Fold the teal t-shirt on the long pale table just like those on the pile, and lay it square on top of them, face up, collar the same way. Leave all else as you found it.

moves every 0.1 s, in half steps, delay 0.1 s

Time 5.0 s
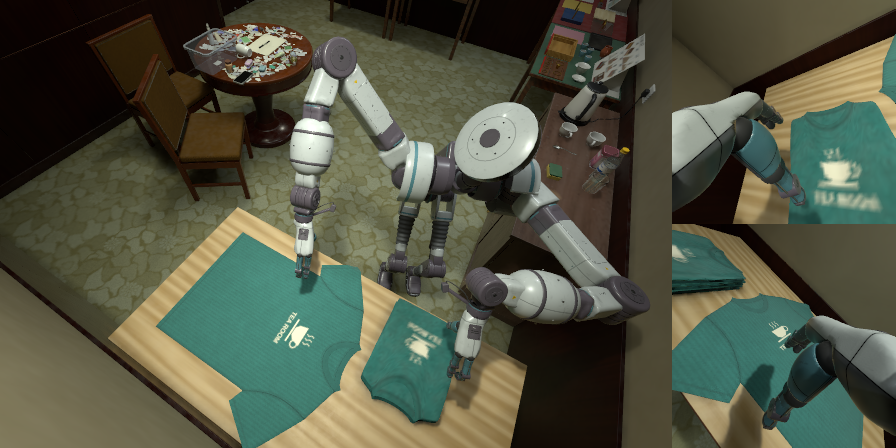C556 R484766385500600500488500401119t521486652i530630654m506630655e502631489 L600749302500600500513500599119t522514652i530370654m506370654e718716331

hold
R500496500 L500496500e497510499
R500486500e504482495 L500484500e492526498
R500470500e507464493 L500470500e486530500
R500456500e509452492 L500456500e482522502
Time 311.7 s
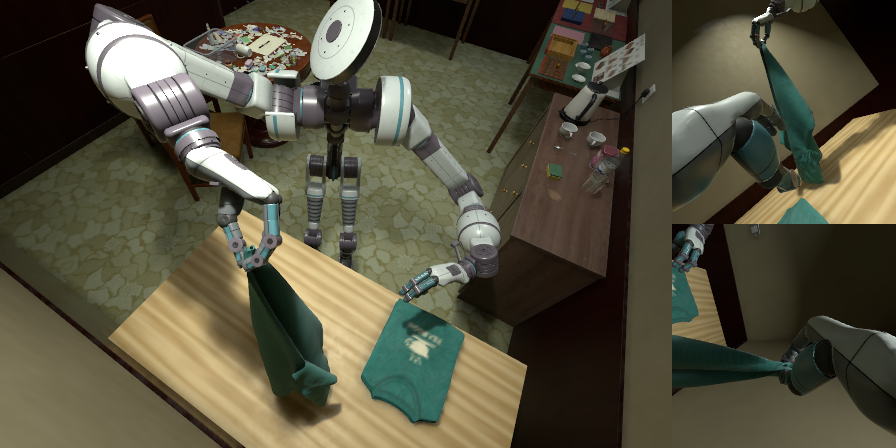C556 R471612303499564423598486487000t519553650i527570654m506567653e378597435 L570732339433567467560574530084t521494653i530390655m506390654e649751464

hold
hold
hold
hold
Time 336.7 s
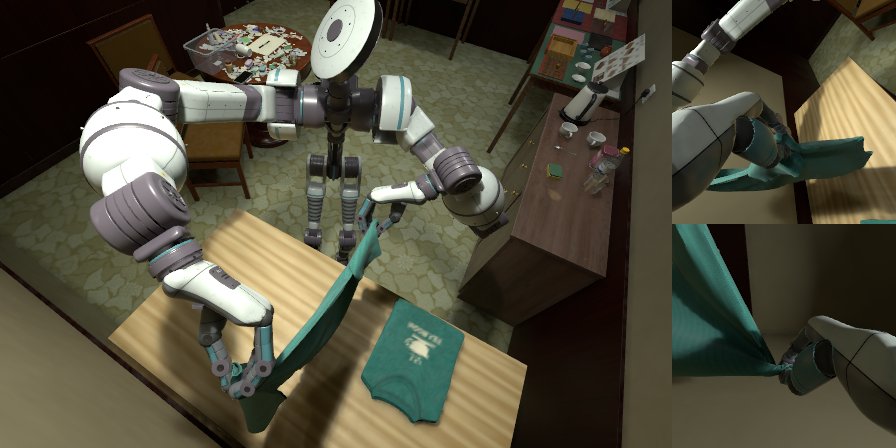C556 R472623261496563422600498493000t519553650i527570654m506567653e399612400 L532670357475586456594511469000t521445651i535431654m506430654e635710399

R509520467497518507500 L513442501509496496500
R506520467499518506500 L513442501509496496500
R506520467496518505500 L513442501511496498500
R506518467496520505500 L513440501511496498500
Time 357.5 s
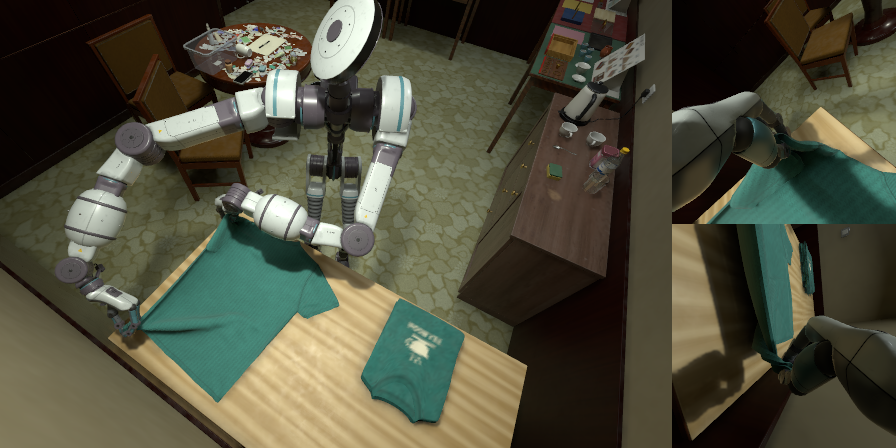C556 R335776317499575434600501500000t519553650i527570654m506567653e343687446 L399775435495599490577498437000t521445651i535431654m506430654e528733387

R462540516500488500500 L464540518502500499500
R464542515497490499500 L466542518
R466540514497492499500 L469540519e475532534
R470538513500494500500 L472538516e480546545
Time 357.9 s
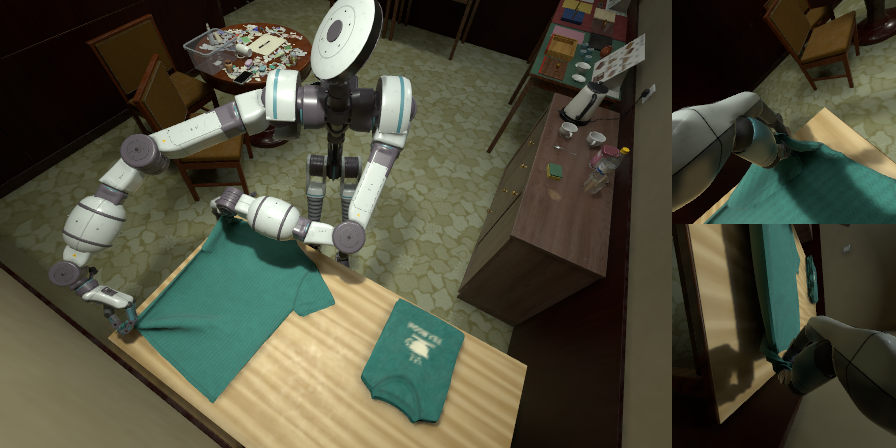C556 R328784321505574433600500508000t519553650i527570654m506566653e346693440 L392783438496600492577498437000t521445651i535431654m506430654e521737392

R475534512 L477534516e484540540
R480530509 L481530511e485526527
R481528508 L484526508e487520523
R485524506 L485522510e489526527
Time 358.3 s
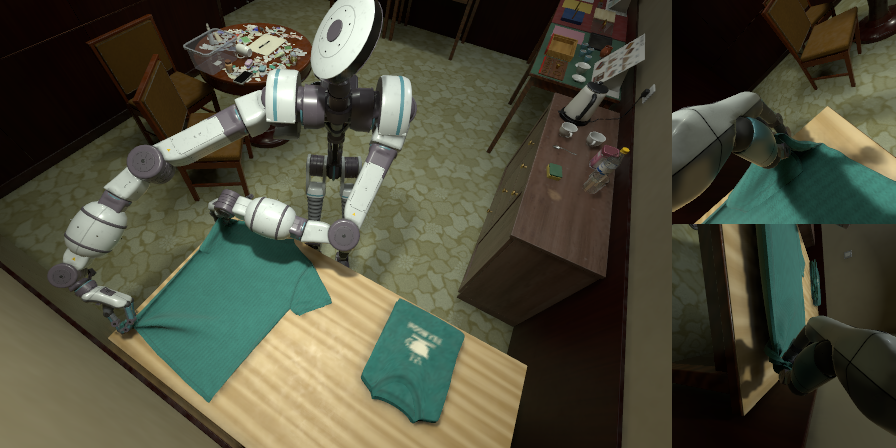C556 R323790323507574433599500510000t519553650i527570654m506566653e350700434 L387789440495600491577498437000t521445651i535431654m506430654e517744399

R489518505 L488518508e492526527
R493514505 L493514507e495526525
L497506502e498516516
R497500499
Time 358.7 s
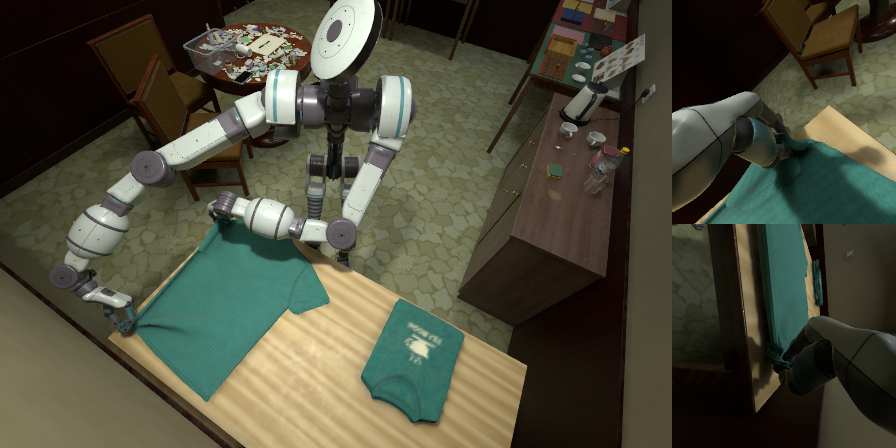C556 R321794324507574434600500510000t519553650i527570654m506566653e353703432 L385793442495600491577498437000t521445651i535431654m506430654e515749404

hold
R500502500
hold
hold
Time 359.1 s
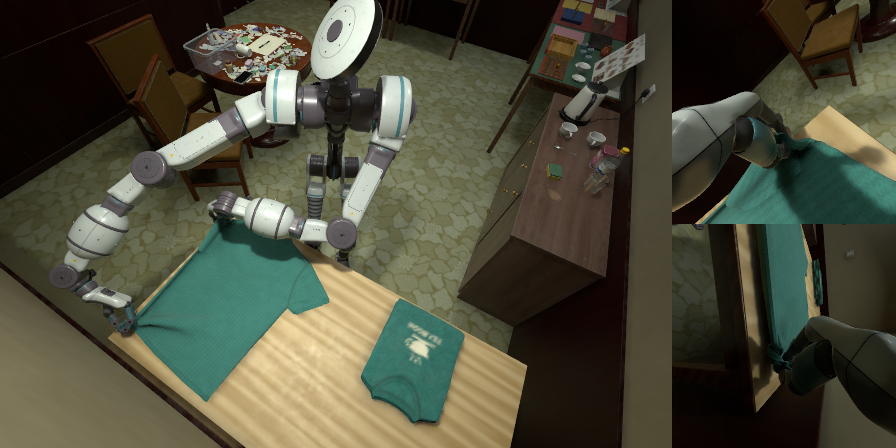C556 R321795324507574434600500510000t519553650i527570654m506566652e353703432 L385793442495599491577498437000t521445651i535431654m506430654e515750405

hold
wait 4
L497506502
L493510505
L488512508
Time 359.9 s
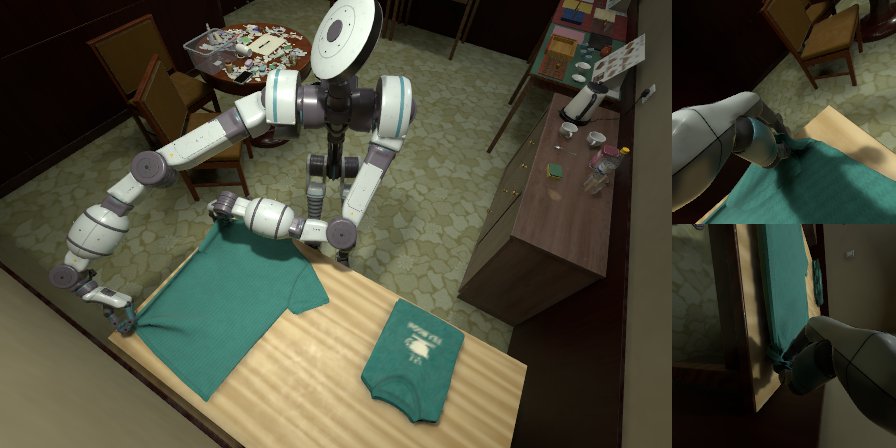C556 R321795324507574434600500510000t519553650i527570654m506566652e353703432 L385793442495599491577498437000t521445651i535431654m506430654e515750405

L486512507
L487512509
L490512507
Lt503482491i495514493m500505497
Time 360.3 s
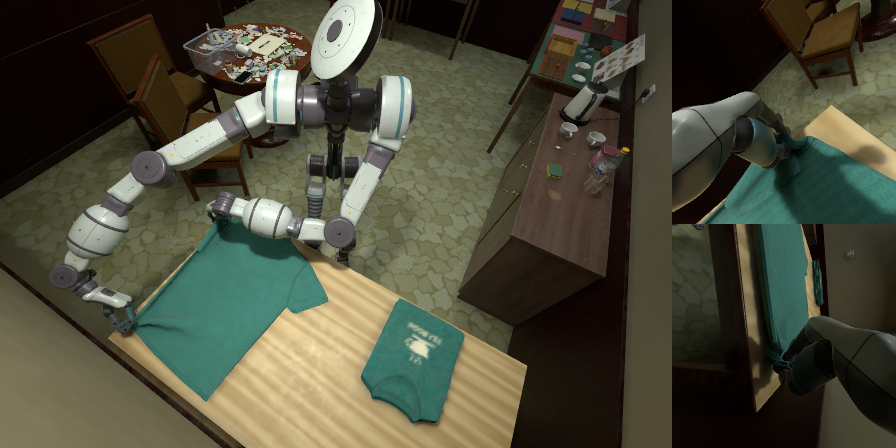C556 R321795324507574434600500510000t519553650i527570654m506566652e353703432 L382796443495600491577498437000t521445651i535431654m506430654e513750407

Lt501507500i496497499m500491500
L500500500t500525502i496483500m500483501
Lt501529503i498480501m500482501
Lt501524502i498483501
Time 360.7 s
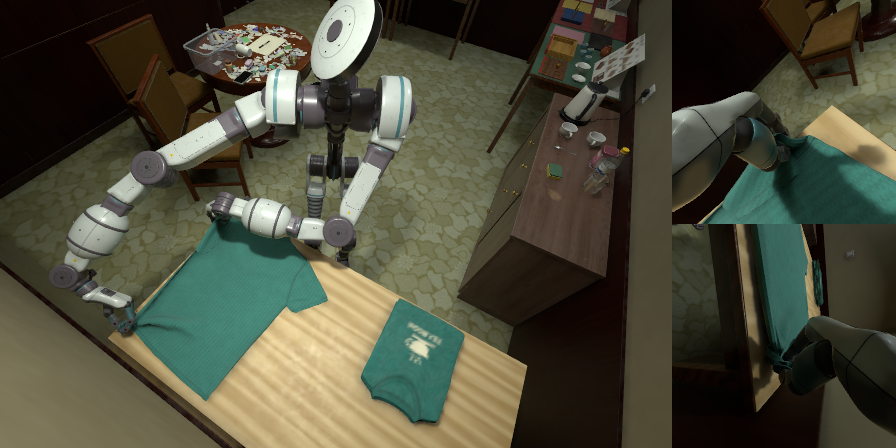C556 R321794324506574434600500510000t519553650i527570654m506566652e353703432 L382797444495599491577498437007t521452651i531427654m506423654e513751408

Lt500509500i499494500m500496500
Lt500501500
hold
hold
L500498500t500501500i500499500m500498500
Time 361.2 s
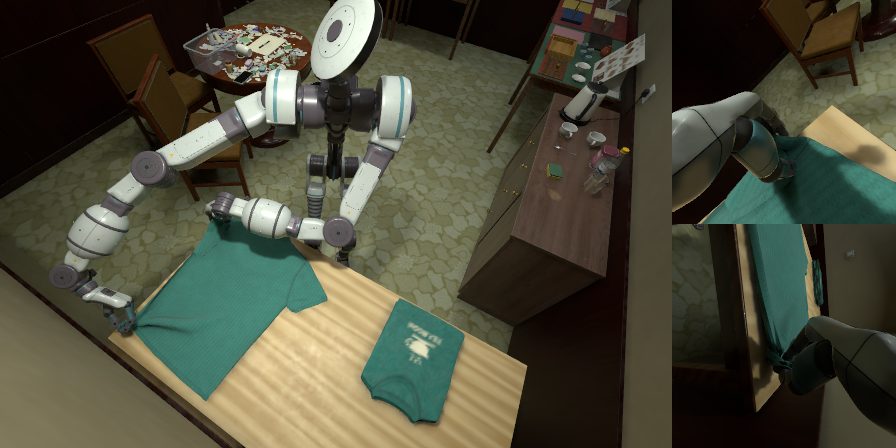C556 R321795324507574434600500510000t519553650i527570654m506566652e353703432 L381797444495599491577498437041t521473653i529411654m506412654e513751408

L500494500
L500488500
L502478499t500501500
L503470498500498500500
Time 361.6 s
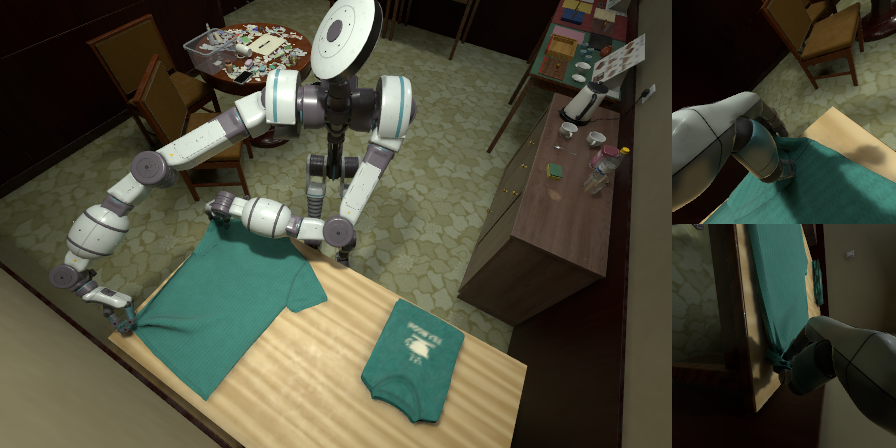C556 R321795324507574434600500510000t519553650i527570654m506566652e353703432 L382795444495599491577498437043t521474653i529410654m506410654e512750408

L505460497
L508454494502496499500
L512450489502494499500
L517450486502492499500
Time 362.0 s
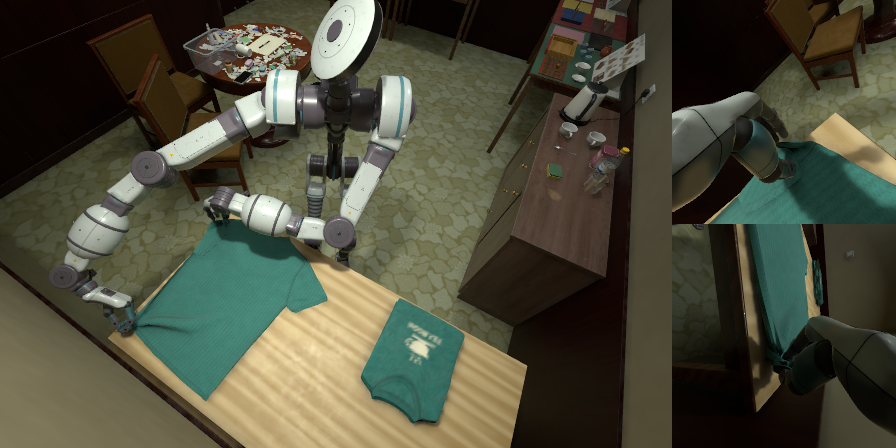C556 R321794324507574434600500510000t519553650i527570654m506566652e353703432 L383787443495600492579499438044t521474653i529410654m506410654e513748405

L520452484503490501500
L523452484504490499500
L523458484503490498500e520486479
L520464484502490499500e517472469
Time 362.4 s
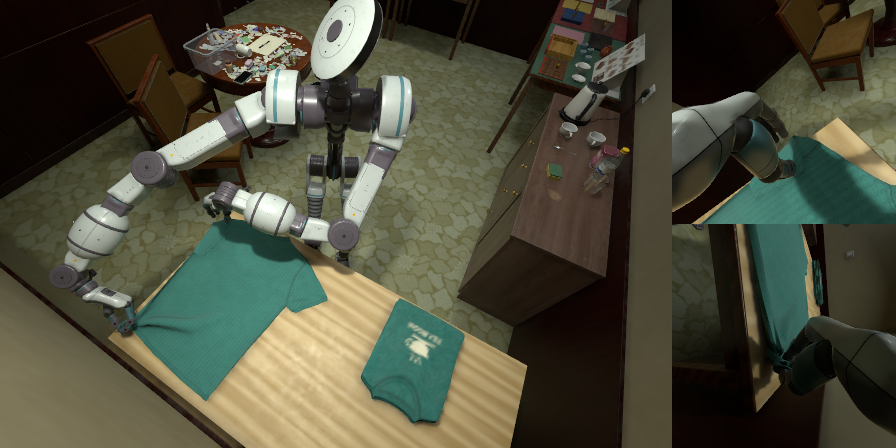C556 R321795324507574434600500510000t519553650i527570654m506566652e353703432 L387777440496600494583500444044t521474653i529410654m506410654e516747402

L515474487502492499500e515466465
Rt507530486 L512484492502494499500e511472470
L507492495e506484484
Le503494493
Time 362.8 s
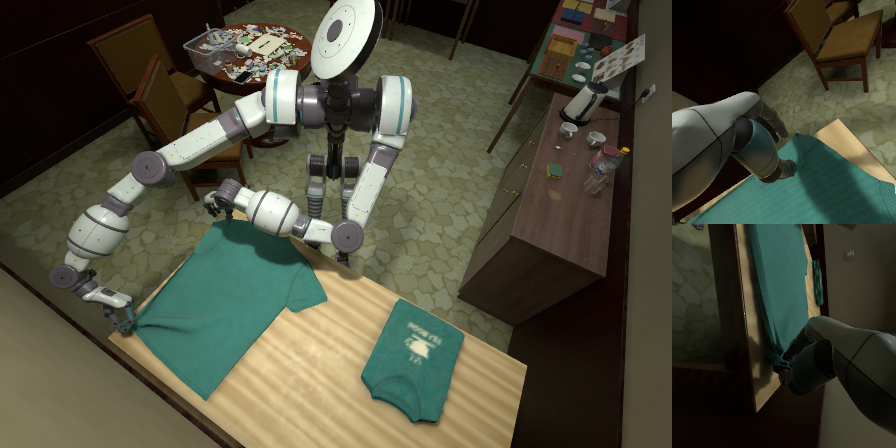C556 R321795324507574434600500510000t519553650i527570654m506566652e353703432 L390773438497600494585500448044t521474653i529410654m506410654e519741396

Ri502474489m500491496
hold
Ri501473488
Rt505530485
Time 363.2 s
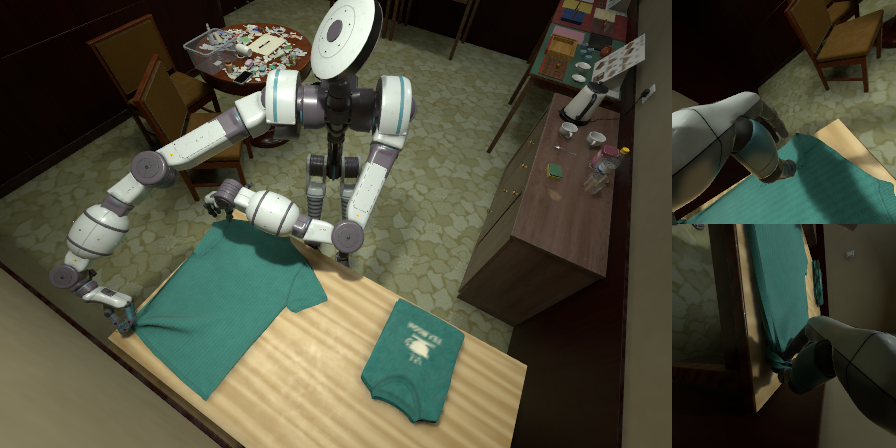C556 R321795324507574434600500510000t521554650i531569655m505564652e353703432 L390772438497600494585500448044t521474653i529410654m506410654e520741395

Rm502492496
hold
Rm501492496
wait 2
L497502499500496500500t500497500i500503500m500503500
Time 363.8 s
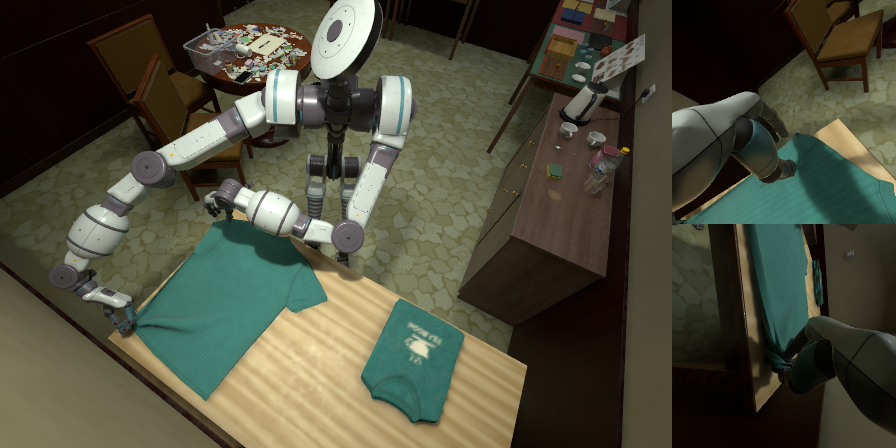C556 R321795324507574434600500510000t521554650i530569655m505564652e353703432 L390772438497600494585500448044t521474653i529410654m506410654e520741395

Ri498473488 L495504496500492500500t500495500i500504500m500505500
L492508496503484501500t500499500i500501500m500501500
L491510494503480501500t501492499i500504499m500502499
Rt505531485 L488514493503474501500t500500501i500501500m500501500
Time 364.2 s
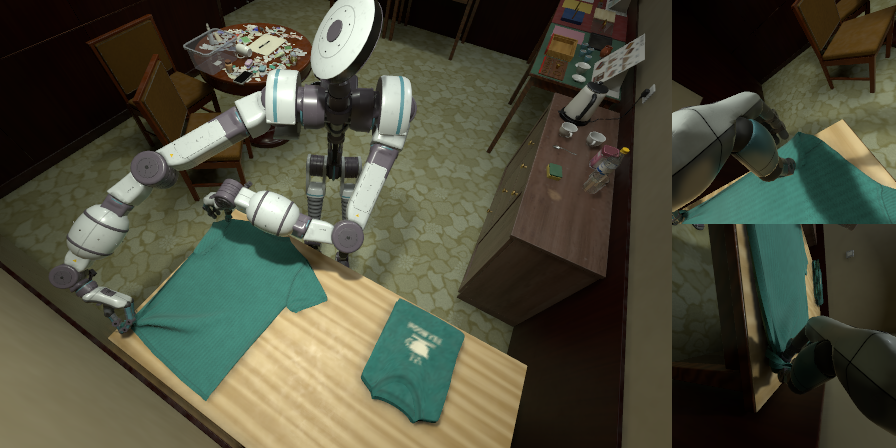C556 R321795324507574434600500510000t521554650i532569655m505564652e353703432 L389774437497600495589500455038t521471653i529413654m506413654e520742396

L486516490500470500500t500497500i500502500m500501500
L486520490502466499500t500490498i500507499m500504499
Rm501491496 L486520490502464499500t500500499i500499500m500499500
L486520490503464501500t500503501i500499501m500500501
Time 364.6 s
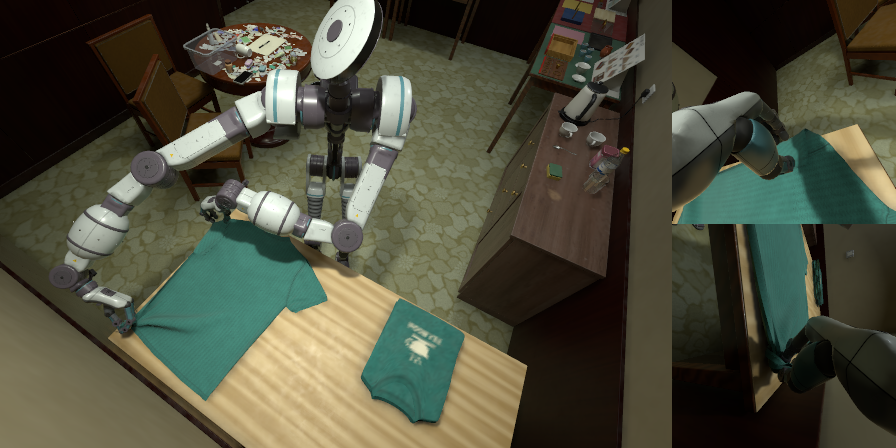C556 R321795324507574434600500510000t521555651i532569655m505564652e353703432 L387777435499600497597500474027t522464652i529418654m506415654e520745399

Ri496473487 L487520492501464502500m500499501
Rt505531484 L488522493500464500500t500503501
L489522495500464500500
L488522493500464500500
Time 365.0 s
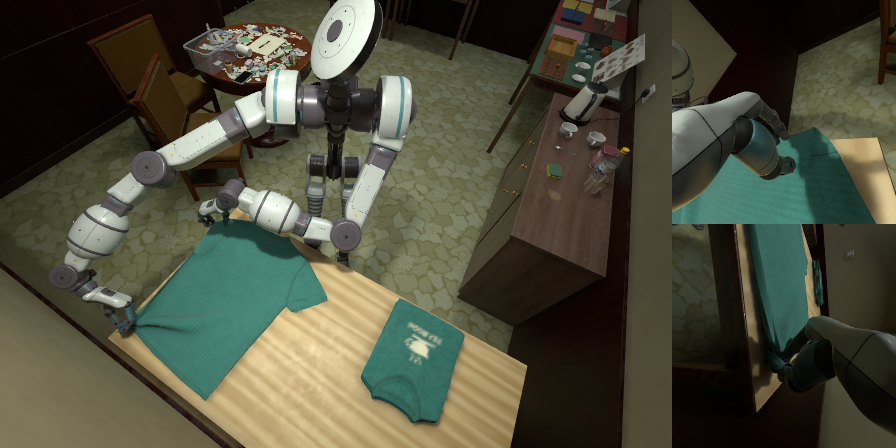C556 R321795324507575434600500510000t521555651i533569655m505563653e353703432 L384781434500600498600500499034t521469654i529415655m506414655e519751404

L491522494503466501500t500499500i500501500m500501500
L491522497503468501500
L493522497500470500500m500501500e492516524
L492522498498476501500
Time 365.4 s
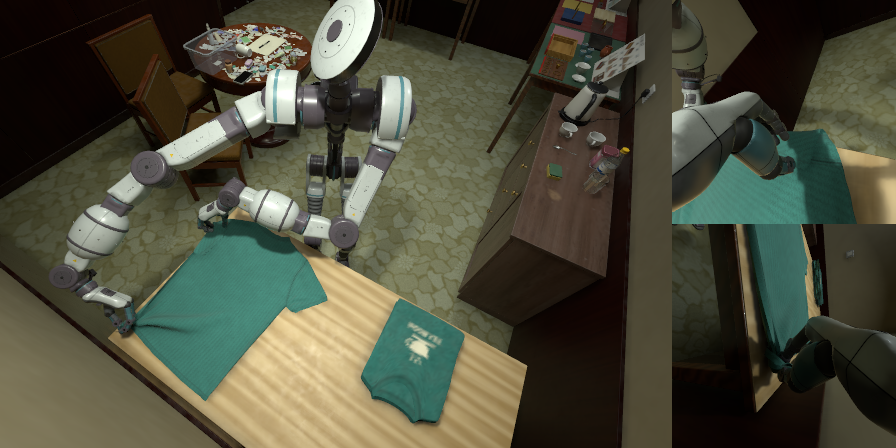C556 R321795324507575434600500510000t522555651i533569655m505563653e353703432 L382785432500600501597500523033t522468654i529416655m506415654e518756411

L493522497497482499500
L495526496500484500500
L495526496500484500500
L496526498498484501500
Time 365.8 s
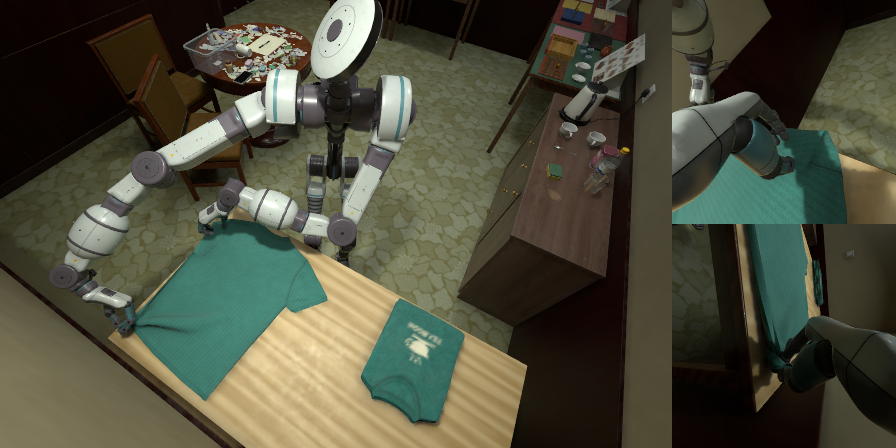C556 R321795324507574434600500510000t522555651i533569655m505563653e353703432 L381790432500600501593500536032t522468654i529416655m506415654e516759415

L496522501498486501500
L497520499499486498500
L499518498499488498500
L499514498500492500500
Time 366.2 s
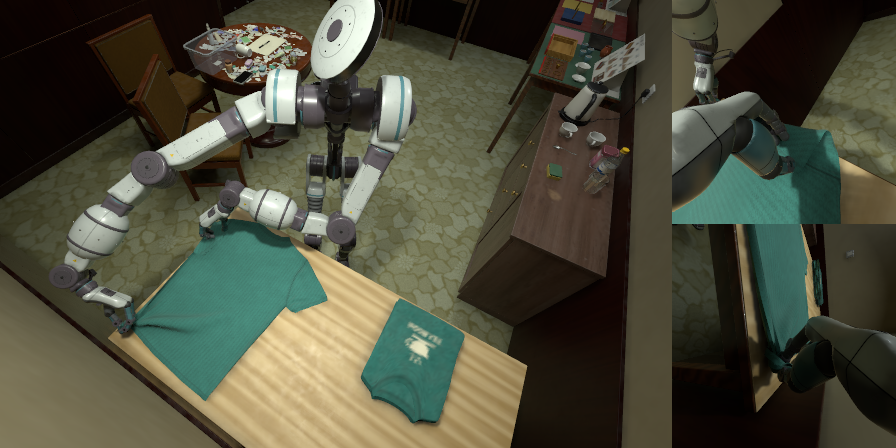C556 R321794324507574434600500510000t522555651i533569655m505563653e353703432 L380794431500600500589500545032t522468654i529416655m506415654e515762419

L500510500498494501500
hold
hold
hold
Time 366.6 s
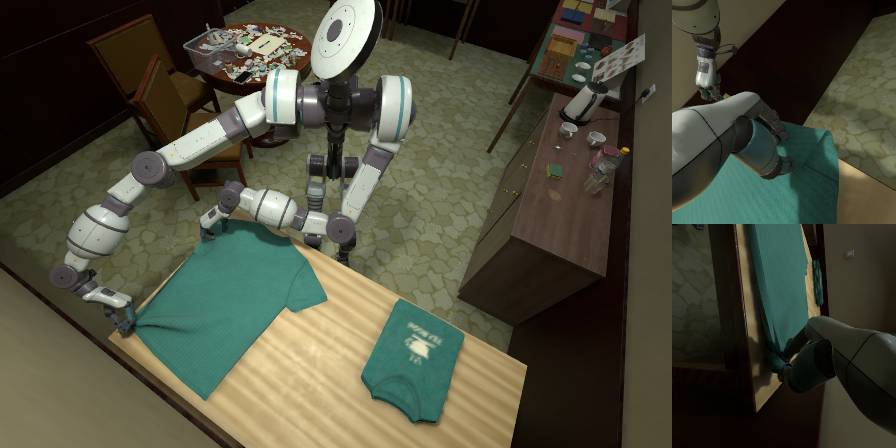C556 R321794324507574434600500510000t522555651i533569655m505563653e353703432 L380796431500600499588500548032t522468654i529416655m506415654e515763421

Lm500501500
L500502500
L500504500
L500506500
hold
L500504500
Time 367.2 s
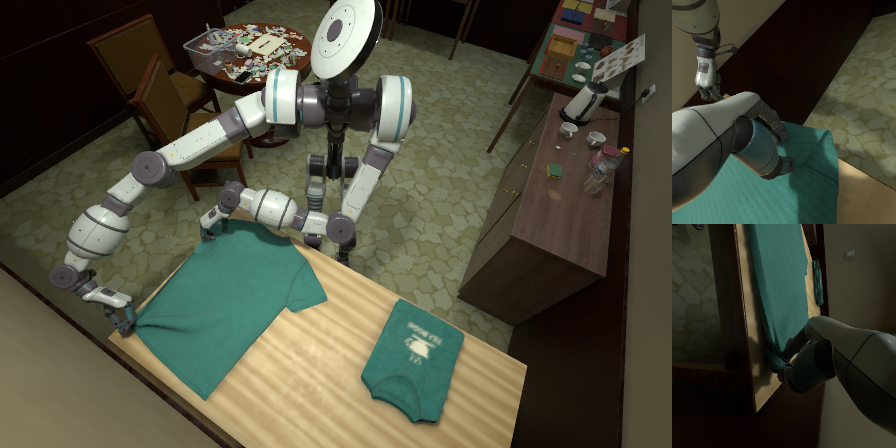C556 R321795324507574434600500510000t522555651i533569655m505563653e353703432 L380797431500600499588500548032t522468654i529416655m506416654e515763421

L500504500
L500504500
L500504500
L500504500
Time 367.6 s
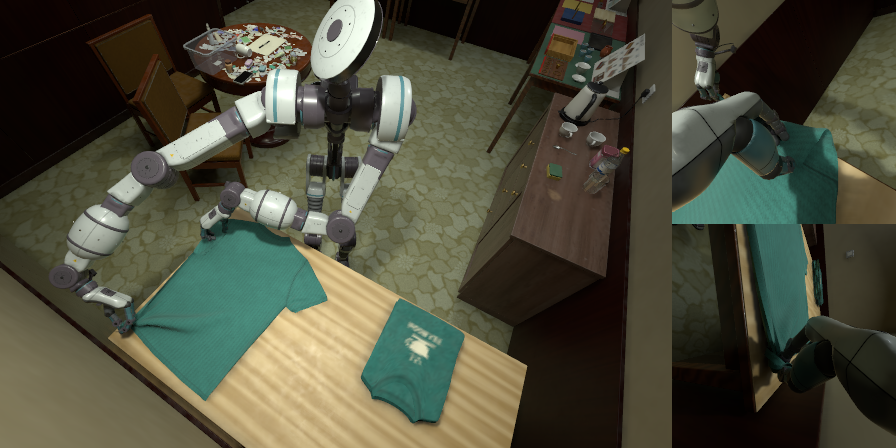C556 R321795324507574434600500510000t522555651i533569655m505563653e353703432 L380797431500600499588500548032t522468654i529416655m506416654e515763421

L500506500
hold
Li501500500
hold
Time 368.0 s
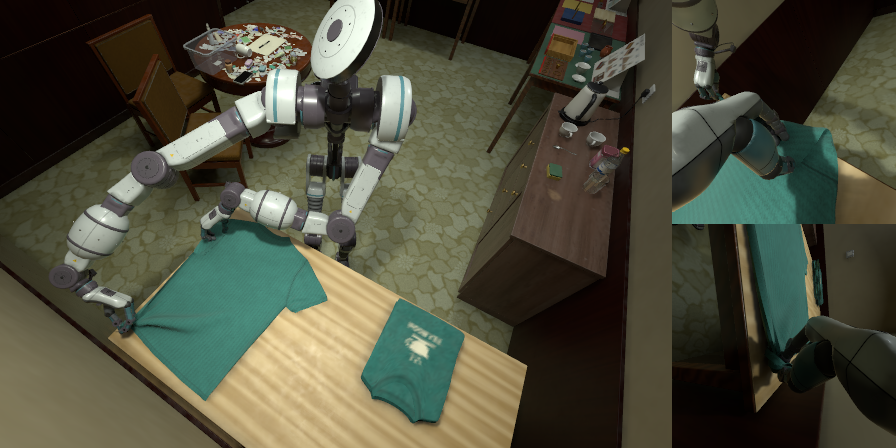C556 R321795324507574434600500510000t522555651i533569655m505563653e353703432 L380798431500600499588500548032t521468654i530416655m506416654e515763421

Lt500499499i501500499
L500504500
Lt500498500i500501500m500501500
Lt500496500i500502500
Lt501490498i499506499m500503499
Lt501484496i499510497m500505498
Lt501485496i500510497m500505498
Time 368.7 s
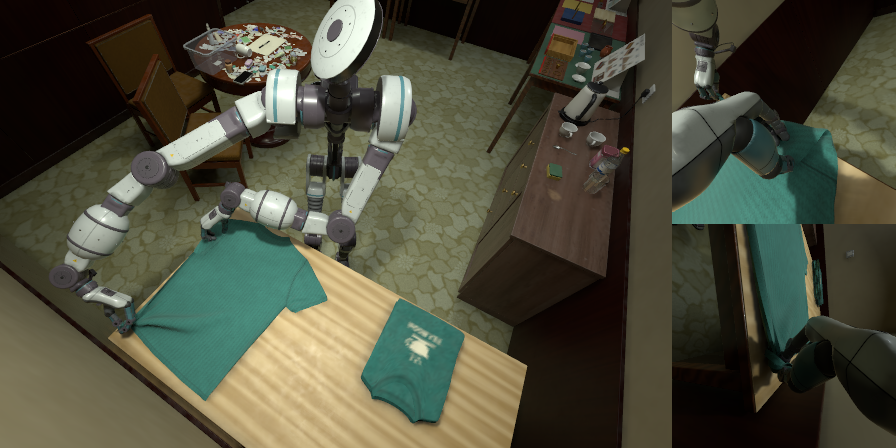C556 R321794324507574434600500510000t522555651i533569655m505563653e353703432 L380798431500600499588501548026t522465653i530418654m506417654e515763421

Lt501491498i500506499
Lt500498500m500502500
L500502500t500503501i500499501m500501501
Lt499505502i500498501
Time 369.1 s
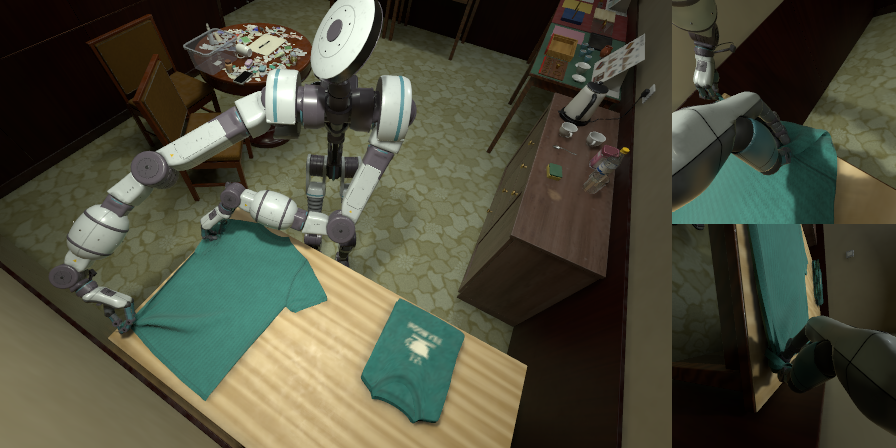C556 R321794324507574434600500510000t522555651i533569655m505563653e353703432 L380798431500600499588500548008t522453650i530427652m506422653e516763421

Lt499505502
L500504500t499505502i500497502m500500501
hold
Lt500503501
L500504500t500504501i500496501m500499501
L500502500502500499500t500506501i500495501m500498501
Lt500506501
L499504498t500506501i500495501m500497500
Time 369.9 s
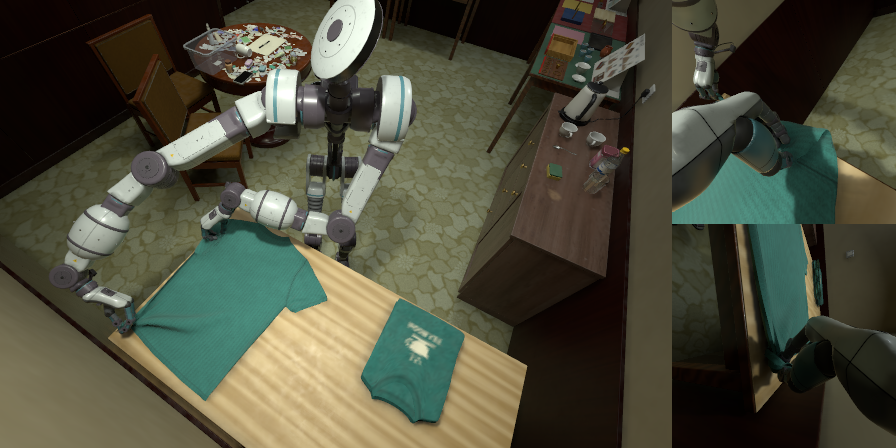C556 R321795324507574434600500510000t522555651i533569655m505563653e353703432 L380798431500600500588500548016t522459653i530424654m506422654e516763421

Li500495501
Lt500502500i501497500m500499500
L500502500i501497501
Lt500499500i500500501m500502500
Lt500493499i500503500m500501500
L500504500t501485497i500508498m500503499
Lt502480494i500512496m500505498
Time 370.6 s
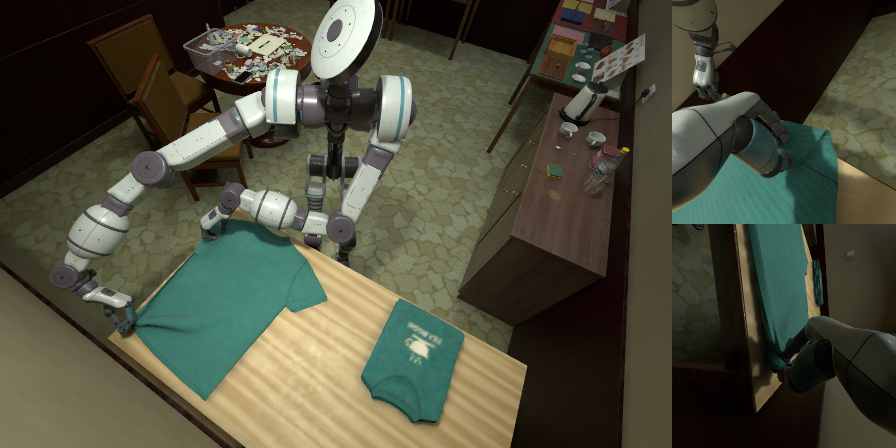C556 R321795324507574434600500510000t522555651i533569655m505563653e353703432 L380798431500600500588500548019t522462653i530423655m506422654e515763421

Lt502484495m500506498
Lt501492497
Lt500496499i499504499m500502500
Lt500498500i499503500m500500501
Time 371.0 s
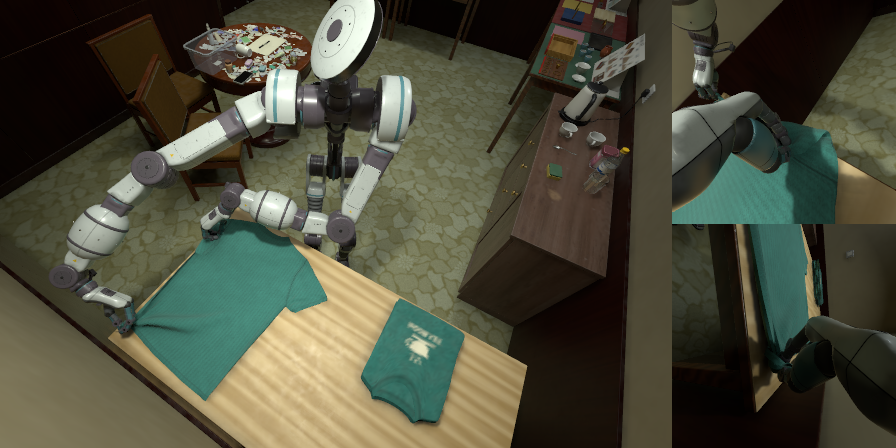C556 R321795324507574434600500510000t522555651i533569655m505563653e353703432 L380798431500600500588500548000t523449650i530429653m506427652e515763421

L500502500t500500501i500501500m500499501
Lt500502501
Lt500503501i501500500m500500501
L500504500t500504501i500499501m500499501
hold
Lt499505502i500498501
Lt499506502i500497501m500500501
Lt499506502
L500502500t500502501i500499501m500501501
Lt500497499i500501500
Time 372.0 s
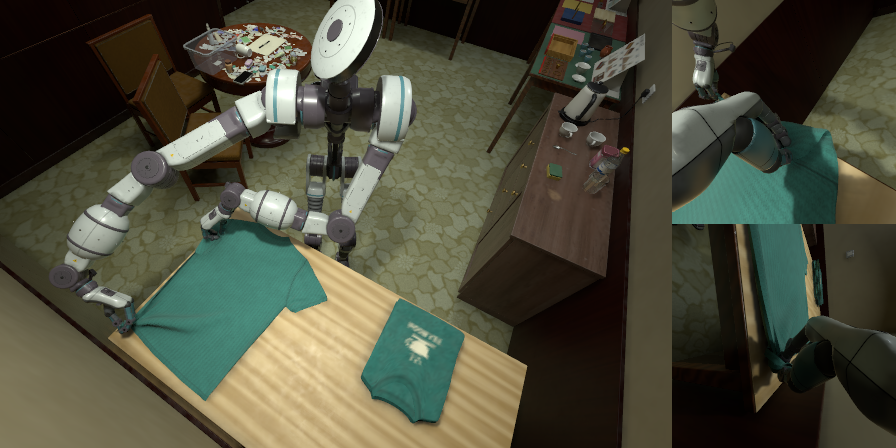C556 R321795324507574434600500510000t522555651i533569655m505563653e353703432 L380798431500600500588500548007t521455653i530429654m506428654e515763421

Lt501490497i500505498m500501499
Lt501489497i500505498m500502499
Lt501490497i500506498m500503499
Lt501489497i500507498m500503499
hold
L500504500t501491497
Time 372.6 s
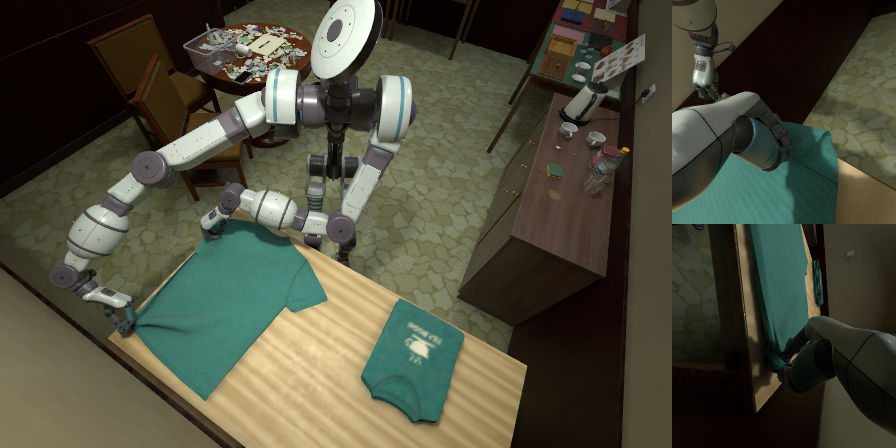C556 R321794324507574434600500510000t522555651i533569655m505563653e353703432 L380798431500600500588500548000t522448651i530431654m506430653e515763421

Lt501490496i499509497m500502499
hold
L500502500t502481492i499515494m500505498
Lt505470485i499522490m500509496
Lt505469485i499523490
L501504497
Lt507469485
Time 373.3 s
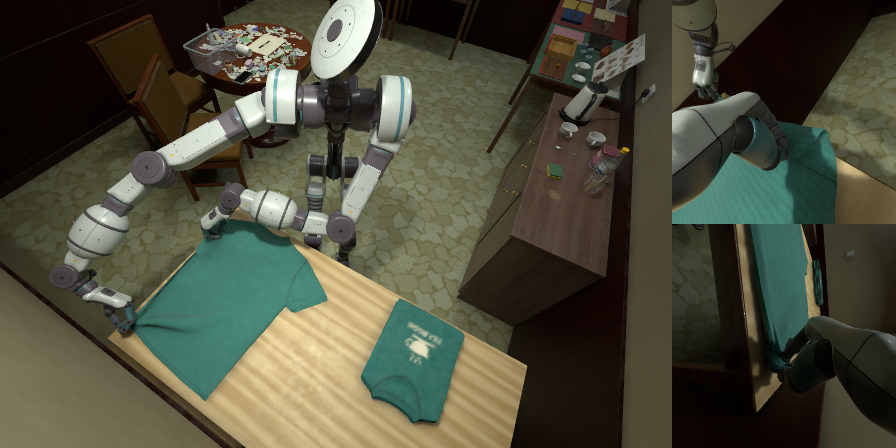C556 R321794324507574434600500510000t522555651i533569655m505563653e353703432 L380798431500600500588500548000t519447651i526431654m505433652e515764421

Lt507468484i503524489m502508496
Lm502509496
hold
hold
Li496519491
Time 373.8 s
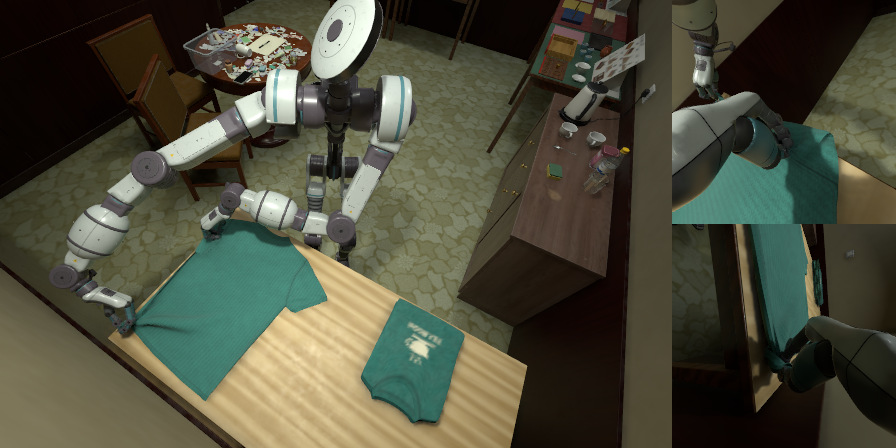C556 R321795324507574434600500510000t522555651i533569655m505563653e353703432 L380798431500600500588500548000t521445651i533436653m507432653e516763421

hold
hold
L500502500i503519491
hold
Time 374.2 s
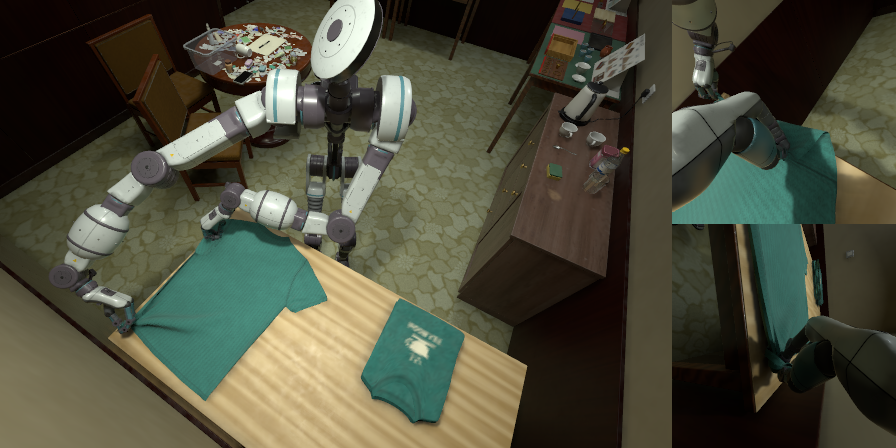C556 R321794324506574434600500510000t522555651i533569655m505563653e353703432 L380798431500600500588500548000t517444650i525436652m506431653e516763421

hold
Lm500512495
hold
hold
